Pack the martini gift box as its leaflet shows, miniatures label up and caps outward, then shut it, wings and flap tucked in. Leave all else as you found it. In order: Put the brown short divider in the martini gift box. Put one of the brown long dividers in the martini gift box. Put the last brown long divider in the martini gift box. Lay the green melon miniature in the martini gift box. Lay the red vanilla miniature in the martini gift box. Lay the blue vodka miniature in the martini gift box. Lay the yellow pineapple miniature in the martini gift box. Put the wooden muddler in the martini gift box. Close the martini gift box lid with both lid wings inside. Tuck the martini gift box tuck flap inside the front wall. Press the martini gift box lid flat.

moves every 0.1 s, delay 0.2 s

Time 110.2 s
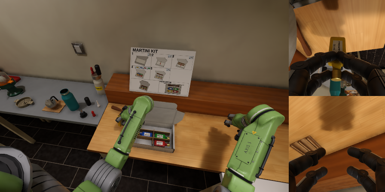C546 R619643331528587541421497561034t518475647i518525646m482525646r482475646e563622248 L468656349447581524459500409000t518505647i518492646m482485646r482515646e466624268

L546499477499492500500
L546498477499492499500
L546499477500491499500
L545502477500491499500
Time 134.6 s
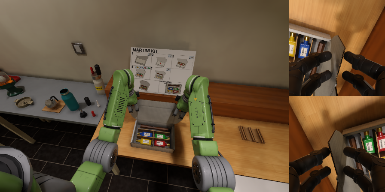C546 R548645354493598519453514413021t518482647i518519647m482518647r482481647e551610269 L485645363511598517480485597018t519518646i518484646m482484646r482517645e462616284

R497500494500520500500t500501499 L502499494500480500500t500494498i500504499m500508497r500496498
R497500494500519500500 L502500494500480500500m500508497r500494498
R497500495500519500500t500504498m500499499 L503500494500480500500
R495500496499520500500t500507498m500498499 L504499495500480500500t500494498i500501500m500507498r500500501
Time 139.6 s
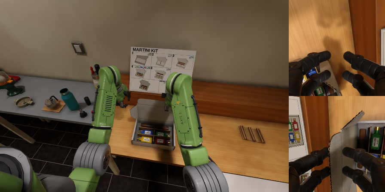C546 R534628356506591542487542410016t519484646i518516646m482516646r482484646e544609264 L470637368510595530535469588019t518518646i518482647m482482646r482518646e457611280

Rt500505500i500496500m500496500r500505500
Rt500505500i500496500m500496500r500505500
Rt499505500i500496500m500495500r500505500
Rt499505500i500496500r500505500
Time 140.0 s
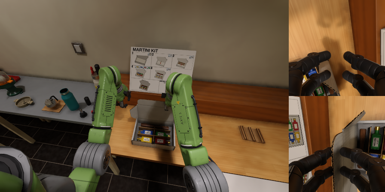C546 R534628356506591542487542410006t519490647i518512646m482511646r482489647e544609264 L470637368510595530535469588019t518518646i518482647m482482646r482518646e457611280

Rt500499500i500496500m500501500r500502500
Rt500505498i500495498m500494497r500506497
Rt500514493i500482491m500480490r500519490
Rt500523487i500472482m500469482r500530481
Rt500524485i500468479m500467479r500533478
Ri500469480 L500499499501501501500
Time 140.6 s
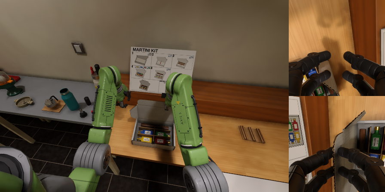C546 R534628356506591542487542410000t518493647i518508646m482508646r482493646e544609264 L470637368510595530535469588019t518518646i518482647m482482646r482518646e457611280

R500499497504500499500i500470481m500469480 L500501500505505503500
R500501495509500499500 L500503501509510505500
R500502492514500498500 L500504500512512507500
R500504490517500498500 L500504500513513507500
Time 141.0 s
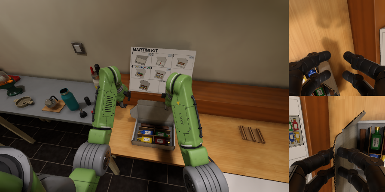C546 R534629356506590543487544411000t518494646i518507645m482507645r482494646e544610262 L470637368509594532539467586019t518518646i518482647m482482646r482518646e457612279

R500505490518500497500 L500504501513513507500
R501507491518500497500 L500505503513513507500
R500509492519500497500 L504507503511511506500
R500511492519500497500 L509509501509509505500
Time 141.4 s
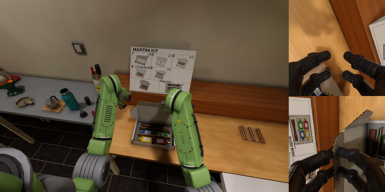C546 R534629353509578562489562423000t518494646i518507645m482507645r482494646e546620251 L470639370507588546557458571020t518518646i518482647m482482646r482518646e457618273

R500512492518500497500 L513509499506506503500
R501514492518500498500 L513507498
R501516493518500498500 L509504498
R501517495518500497500i500471482m500470482
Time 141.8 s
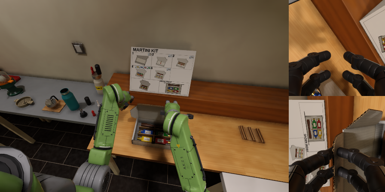C546 R534631351512559580492581442000t518493646i518507645m482506645r482493646e549629237 L473643371508582556569455556020t518518646i518482647m482482646r482518646e457623267

R501518496518500497500
R501519496518500497500 L501500501
R502520498517500497500
R502519499517500497500
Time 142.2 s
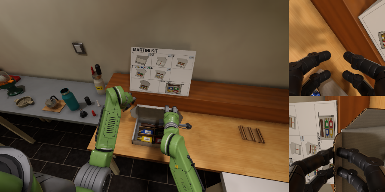C546 R534634349513535593495594466000t518494646i518506645m482506645r482493646e555636224 L475644371508582557569454556020t518518646i518482647m482482646r482518646e458624267

R502519500517500498500
R502519500517500498500
R502517500515500498500
R501514500511500498500
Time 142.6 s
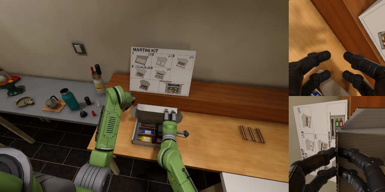C546 R534638348514512598498599488000t518494645i518507645m482507645r482494646e558641217 L475644371508582557569454556020t518518646i518482647m482482646r482518646e458624267

R501510500506500499500t500522487i500469480m500469480
R501506500
R502501500495500501500
R502497499489500502500
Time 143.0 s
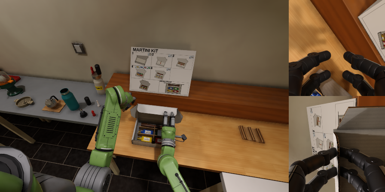C546 R534642348514491599501600509000t518495645i518507646m482507646r482495645e558644217 L475644371508582557569454556020t518518646i518482647m482482646r482518646e458624266

R502493499485500502500
R502491499483500502500
R502490499482500502500t500521488m500468479r500530481
R501490500481500503500
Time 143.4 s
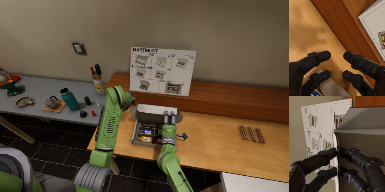C546 R534640348514503599499600497000t518495645i518507646m482507646r482495645e558642217 L475644371508582557569454556020t518518646i518482647m482482646r482518646e458624266

R500489501481500503500
R500489503482500503500
R500489504482500502500
R500489503483500502500
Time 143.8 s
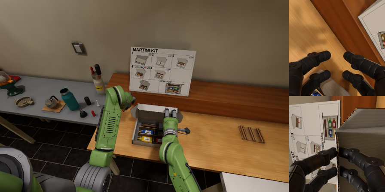C546 R534637348513529595496596471000t518495645i518507646m482507646r482495645e555637221 L475644371508582557569454556020t518518646i518482647m482482646r482518646e457624266

R500490502485499502500
R500492502488499502500
R500494501493500501500
hold
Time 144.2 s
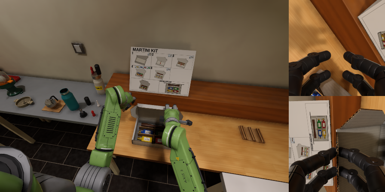C546 R534633350512552585493586449000t518495645i518507646m482507646r482495645e551632230 L475644371508582557569454556020t518518646i518482647m482482646r482518646e457624266

hold
hold
Ri500468479
R500499499500500500500t500517491i500474484m500473484r500525486 Lt500502500i500498500m500498500r500502500
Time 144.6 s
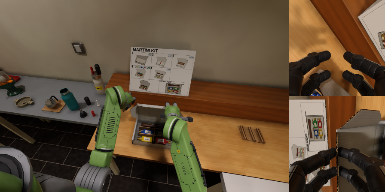C546 R534632350511557581492582443000t518495645i518507646m482507646r482495645e550631234 L475644370508582557569454556020t518518646i518482647m482482646r482518646e457624266

R500498499498500500500t500507497i500489495m500489495r500510495 Lt500508500i500492500m500492500r500508500
R500497498497500501500t500499500i500501500m500501500r500499500 Lt500513500i500487500m500487500r500513500
R500496498496500501500i500501500
R500495497495500501500t500498500i500501500m500501500r500499500
R502491492495500501500t500498499i500501499m500501499r500499499
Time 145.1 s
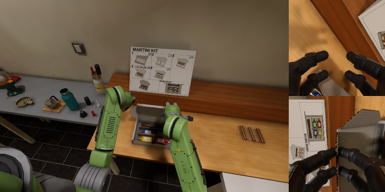C546 R534632350511559580492580441000t518494646i518508646m482508646r482494646e549630235 L475644371508582557569454556033t518525647i518476647m482476647r482524647e457624266

R506488486495500500500t500495500i500504500m500504500r500495500
R520488483494500500500t500489500i500512500m500511500r500487500
R534491483494500500500t500484501i500516501m500516501r500481501
R541495487494498499500t500482501i500518500m500518500r500481501
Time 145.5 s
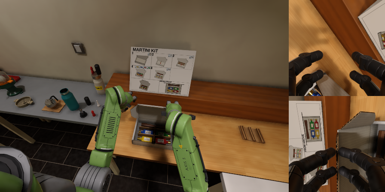C546 R535629347510565575491576436004t518491645i518511646m482511646r482491646e549627236 L475644370508582557569454556046t518531647i518469647m482469647r482531647e457624266

R540498492494494496500i500512500
R532501499494490492500
R523503505493488489500
R517503508493487488500t500499500
